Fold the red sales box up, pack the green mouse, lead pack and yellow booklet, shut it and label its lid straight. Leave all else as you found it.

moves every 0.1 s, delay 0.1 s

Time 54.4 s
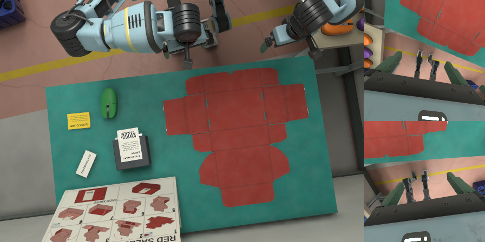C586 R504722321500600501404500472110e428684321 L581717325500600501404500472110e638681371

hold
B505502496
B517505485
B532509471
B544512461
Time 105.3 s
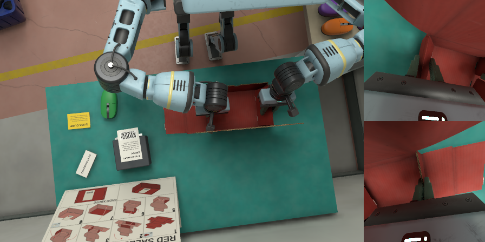C586 R527759273501599485400500491003e451699297 L582756274501591458401496490020e649696330

L504522496500500496490
R502503499501499500500 L503517497501500499490
L502509498501500500490
hold
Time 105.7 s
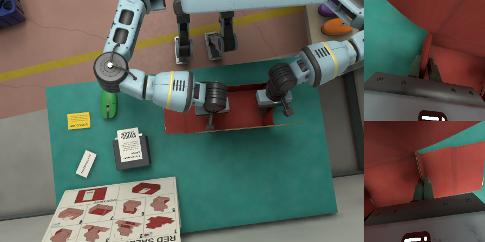C586 R527759273501599485400500491002e451699297 L583760273504590458400500490019e648697328

hold
L501506499500500501491
L501505499500500500492
L500505499501500500493
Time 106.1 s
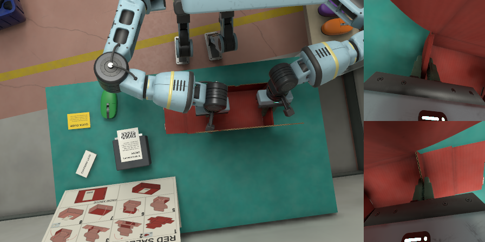C586 R527759273501599485400500491002e451699297 L583761273504590457400500490013e648698329

L499505499501500500494
L499504499500500500494
L499504499500500500494
hold
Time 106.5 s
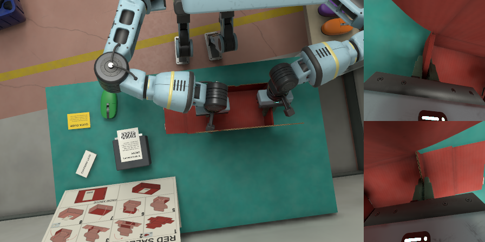C586 R527759273501599485400500491003e451699297 L584761273504590458400500490010e649698329

hold
L498507499501500500506
L498510499
L498514499
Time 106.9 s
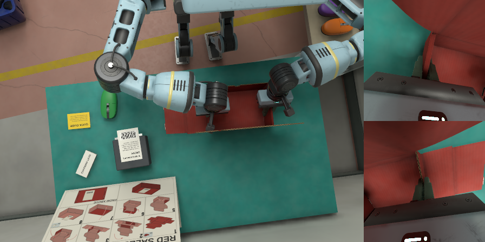C586 R527759273501599485400500491003e451699297 L584761273504590457400500490011e649698329

L498518499
L498520499
L498520500
L498522499
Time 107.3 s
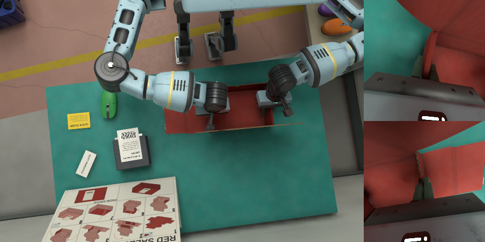C586 R527759273501599485400500491003e451699297 L584763273505591458401501490011e648699328

L498525499
hold
hold
hold
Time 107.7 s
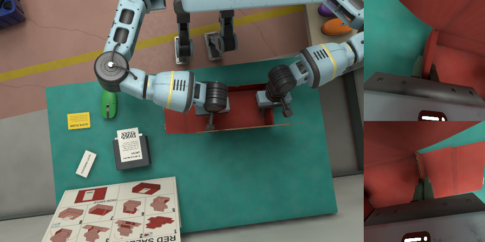C586 R527759273501599485400500491002e451699297 L584764273505591459401500490011e648700328

hold
L499524499
L500526499
L501526499
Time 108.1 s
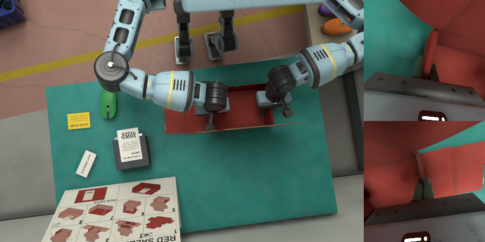C586 R527759273501599485400500491002e451699297 L583764274505591460401500490011e648700328

R502503499
hold
hold
hold
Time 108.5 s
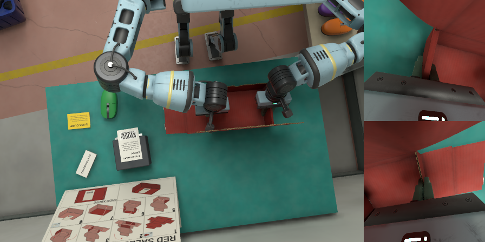C586 R527759273501599485400500491002e451699297 L583764274505592460401500489011e648700328

L502526499497501500510
L503526499
L504526499
L505525498
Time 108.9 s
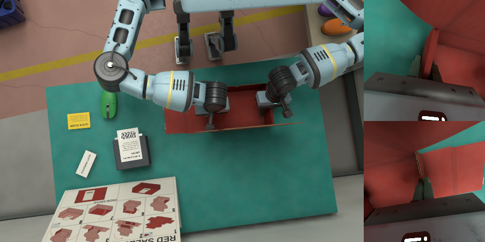C586 R527759273501599485400500491002e451699297 L583765274503592461400499490021e649700328

hold
L505525498496500498492
hold
hold
hold
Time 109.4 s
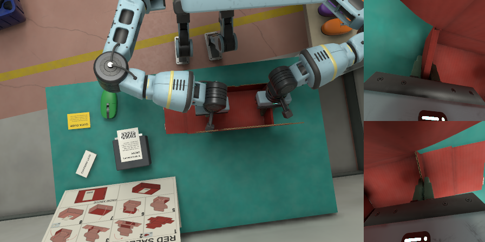C586 R527759273501599485400500491002e451699297 L583765274503592461400499490014e649700328

hold
L506517497
L506512497496500499487
L506510497
hold
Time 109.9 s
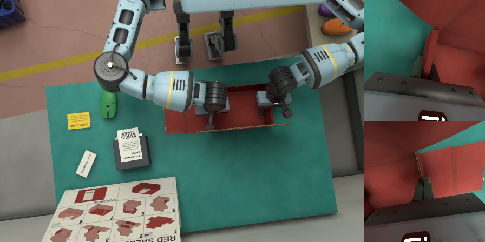C586 R527759273501599485400500491002e451699297 L583764274503592462401500490012e649700328

hold
L504512497495500499497
L504515497
L504519497
